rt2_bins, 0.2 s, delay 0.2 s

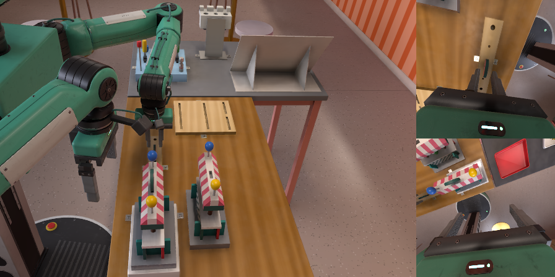R 392 -274 357, 0 0 -100, 0 -100 0, 110. L 415 114 114, 0 0 -100, -98 -18 0, 26. Base. Camera 604 -783 890, -2 77 -63, 99 8 7

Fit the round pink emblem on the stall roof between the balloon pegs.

0 128 128 128 128 128 128 0 128 128 116 128 128 128 194 128 128 128
